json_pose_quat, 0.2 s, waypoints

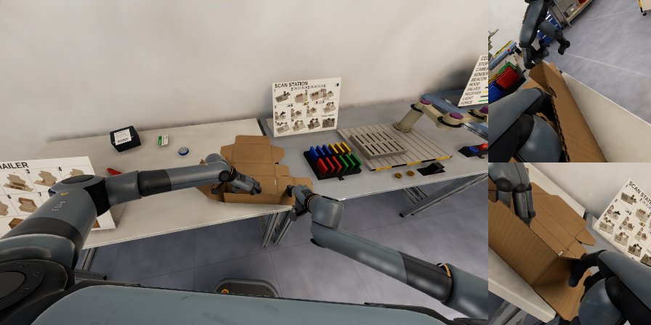R 447 -182 44, 7 0 -100, 98 16 7, 28, tips 18 16 108, 27 77 109, 6 44 75, -13 40 67. L 481 22 17, 0 -2 -100, -2 100 -2, 85, tips 17 7 123, 28 -93 126, 6 -96 124, -17 -98 121. Base. Head 4 50. Camera 124 4 666, 65 4 -76, 6 -100 0
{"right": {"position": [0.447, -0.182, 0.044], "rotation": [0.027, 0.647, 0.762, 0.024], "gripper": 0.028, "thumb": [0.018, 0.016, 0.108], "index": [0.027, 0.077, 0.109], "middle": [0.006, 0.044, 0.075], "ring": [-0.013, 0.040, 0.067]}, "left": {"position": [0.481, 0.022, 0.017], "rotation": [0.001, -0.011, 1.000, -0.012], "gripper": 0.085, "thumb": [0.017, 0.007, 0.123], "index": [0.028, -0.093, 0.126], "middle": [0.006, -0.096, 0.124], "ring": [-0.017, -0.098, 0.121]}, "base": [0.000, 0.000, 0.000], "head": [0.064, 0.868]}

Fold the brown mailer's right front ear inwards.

{"right": {"position": [0.465, -0.163, 0.047], "rotation": [0.042, 0.646, 0.762, 0.009]}, "left": {"position": [0.480, 0.025, 0.005], "rotation": [-0.004, -0.010, 1.000, -0.022], "gripper": 0.070, "thumb": [0.017, 0.000, 0.124], "index": [0.028, -0.094, 0.125], "middle": [0.006, -0.096, 0.125]}}
